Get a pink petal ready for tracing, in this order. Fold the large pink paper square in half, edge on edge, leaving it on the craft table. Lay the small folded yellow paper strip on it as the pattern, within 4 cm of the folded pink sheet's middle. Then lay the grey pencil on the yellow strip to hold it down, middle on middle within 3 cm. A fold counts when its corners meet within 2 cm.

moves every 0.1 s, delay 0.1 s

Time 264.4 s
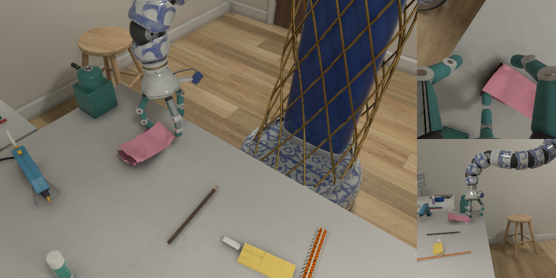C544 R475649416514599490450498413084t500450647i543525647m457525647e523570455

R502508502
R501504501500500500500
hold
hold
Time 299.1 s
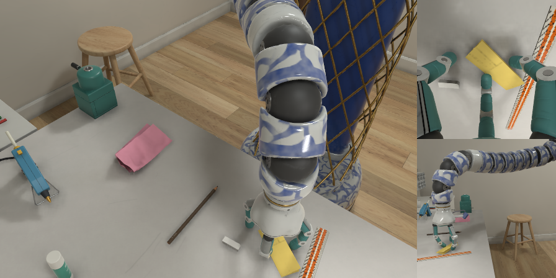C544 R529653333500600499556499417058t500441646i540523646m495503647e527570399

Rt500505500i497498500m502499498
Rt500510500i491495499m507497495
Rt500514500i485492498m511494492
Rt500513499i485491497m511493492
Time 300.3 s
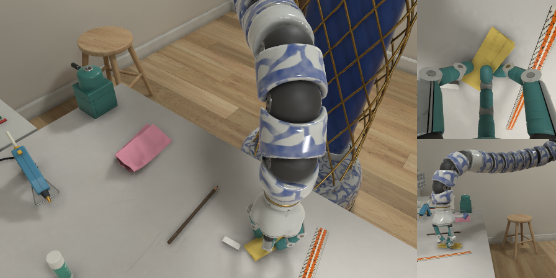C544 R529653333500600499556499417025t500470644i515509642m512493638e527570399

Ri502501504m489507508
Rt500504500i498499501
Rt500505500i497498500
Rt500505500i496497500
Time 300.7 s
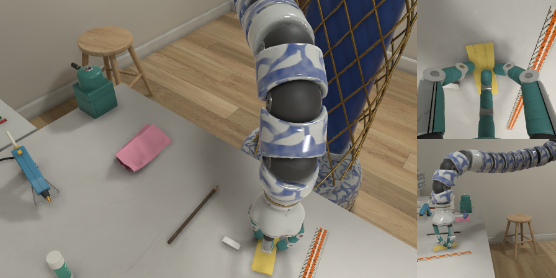C544 R529653333500600499556499417018t500471646i517511647m502499646e527570399

Rt500505500i496497500
Rt500506500
Rt500506500i495496500
Rt500507499
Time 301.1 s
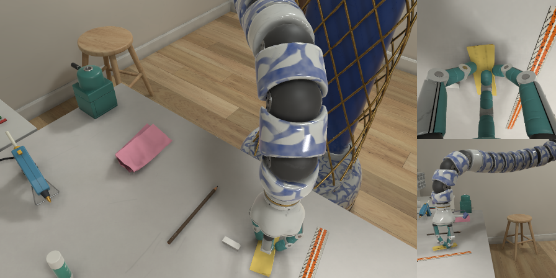C544 R529652333500600499556499417013t500474647i514510647m500500647e527570399

R501501500t500501499i496496500
hold
R501500500t500507497i494495496m505497496
Rt500512496i489492493m511495493
R500500501t500514495i486491491m515493490
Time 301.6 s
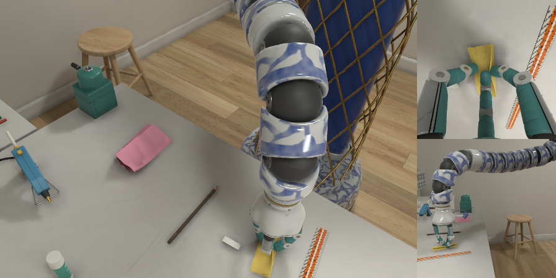C544 R529652333500600499556499417009t500478646i512507647m500498646e527570399

hold
R500500501m513496491
Ri485493492
R501500501
R501501501
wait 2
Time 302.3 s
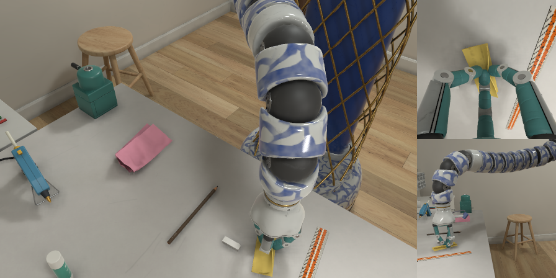C544 R529653333500600499556499417006t500484644i512505646m501496645e527570399

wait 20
R501498500
R501493500
R501486500e500489500
R500480501e499484500
R500475501e500479500
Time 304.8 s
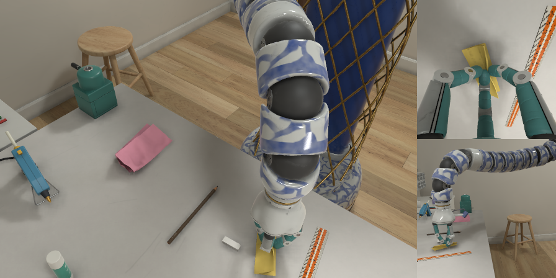C544 R529650333500600499556499417006t500484644i512505646m501496645e527569399

R501504501e501497498
R501512500e500508498
Re500514499
hold
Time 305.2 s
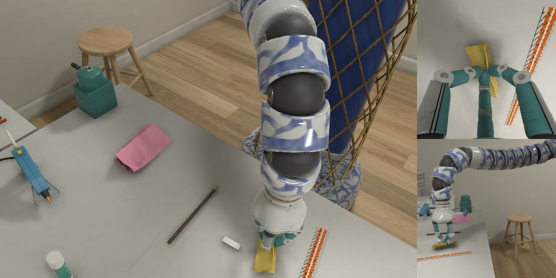C544 R529650333500600499556499417006t500484644i512505646m500496645e527566399

hold
hold
Rt500501502i500502500m499504501
hold
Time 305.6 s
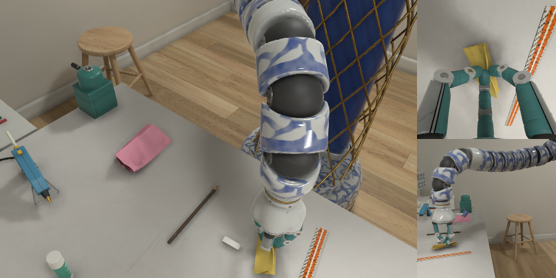C544 R529650332500600499556499417006t500484645i512505646m500496645e527568399

Ri500501500m500504501
R501499501t500504500m500502501
Rt500505500i500499500
Rt500505500
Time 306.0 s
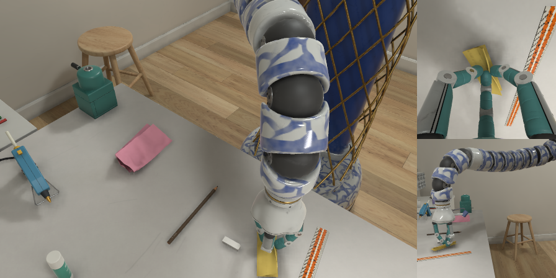C544 R529650333500600499556499417004t500486647i512508647m499500647e527568399

Rt500505500
Rt500506500
Rt500507499
Rt500508499
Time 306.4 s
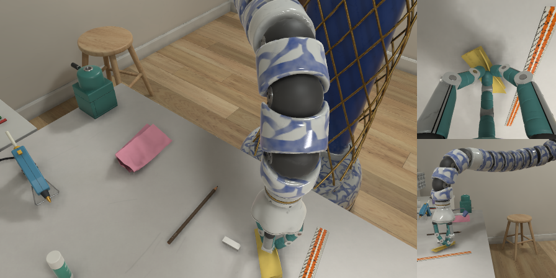C544 R529650333500600499556499417003t500489648i513508647m499502647e527568399

Rt500508498m500498499
Rt500508499
Rt500506497i495497498m505494497
Rt500510495i489494495m510490493
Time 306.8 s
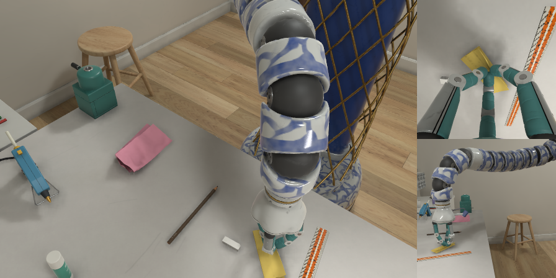C544 R529650333500600499556499417002t500494649i513507647m499505648e527568399

R501495501t500507495i492496496m504493495e500496499
R501489501t500505497i495498498m501495496e500490499
R501480501e500481499
R501472500t500504497i496498498e500473499
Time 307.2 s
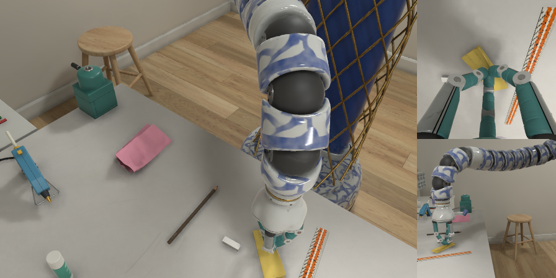C544 R529648333500600499556499417000t500494648i511505646m498506647e527566399

R500467500e499470499
R500469500m502495497e500473499
R500470501e499472499
R501472501t500504498e500472499
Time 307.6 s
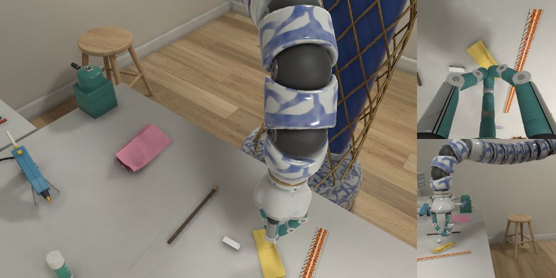C544 R529639333500600499556499417000t500494647i511505646m498506646e527559399

R501470501e500470499
R501470500m502496498e500470499
R500473500e500474499
R500474500t500503498e500474499
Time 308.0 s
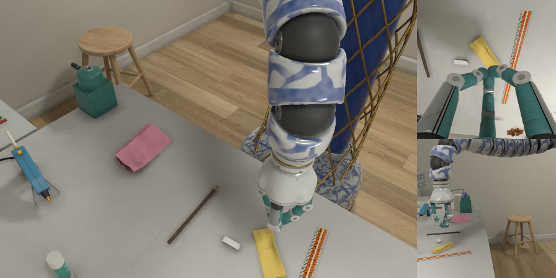C544 R529629333500600499556499417000t500494647i511505646m498506646e527549399

R501474501e500475499
R501477501e500476499
R501485501e500482499
hold
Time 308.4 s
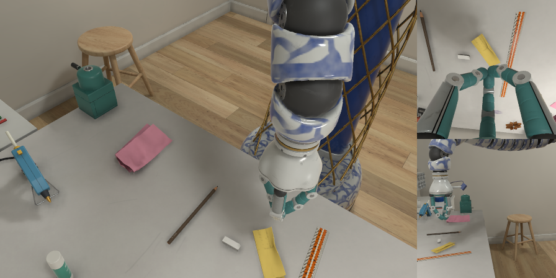C544 R529621332500600499556499417000t500494647i511504646m498506646e527541399

R501497501
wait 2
Rt500503498
hold
R501499501500501500500t500502499i497500499m501498499
R501499500500507500500t500490501i506505501m491504501
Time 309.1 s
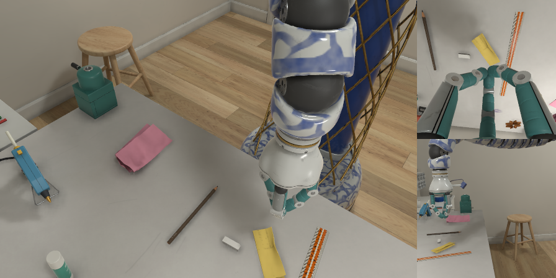C544 R529620332500600499556499417000t500493646i511504646m498506646e527538399

R501499499500514500500t500471502i520513502m474514503
R501499499500519500500t500463500i528517501m465519501
R501499498500521500500t500469499i524514500m470516500e502499497
R501499498499521500500t500484498m482509498e498490496
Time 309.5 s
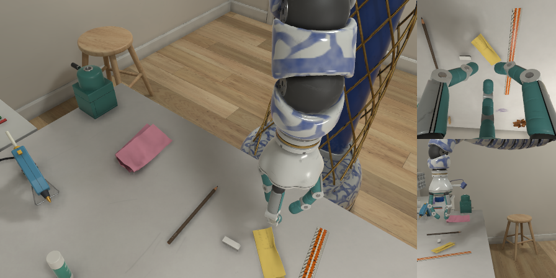C544 R529620332500600499545499411041t500469648i525514648m479516649e527540399

R501499498499521500500m492503498
R501499499499522500500t500499500
R502500500500522500500m499499500
R501499499500522499500t500501500
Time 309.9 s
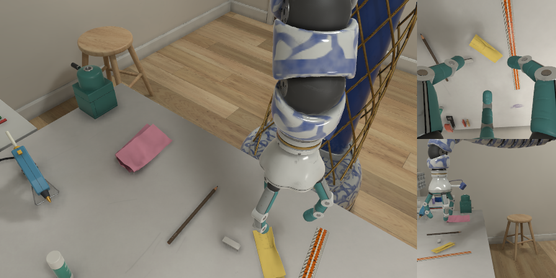C544 R530620331500600498523499403076t500454646i539522647m461524646e528538398

R501499499500521499500e501504497
R501499498500521500500m500499500e500495495
R502499498500521500500t500501500e499487494
R501498498499522500500
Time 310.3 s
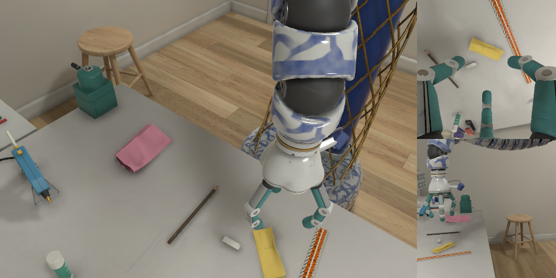C544 R530621331500600499495499400075t500454646i539522647m461523647e528539397

R501498499499522500500
R501499500500522500500
R501500499500520500500
R501500499500514500500
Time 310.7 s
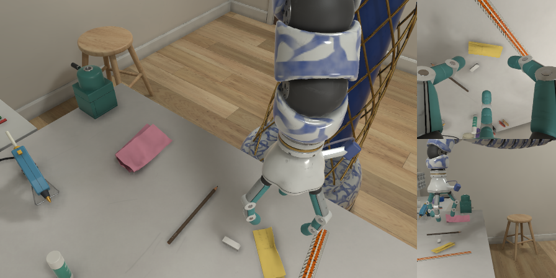C544 R530620330500600498474498404075t500455646i539522647m461523647e529539397

hold
hold
R501499501
hold
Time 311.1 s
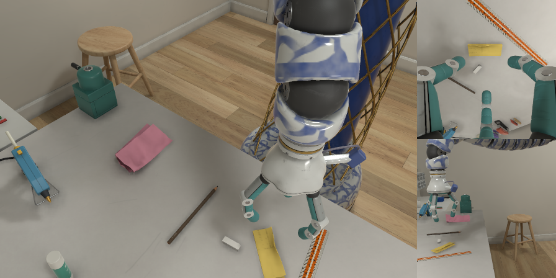C544 R530621330500600498462498408075t500455646i539522647m461523647e530541397

hold
R500501501
R500508501e498504499
R501517501e498513499
R501526501e498522499
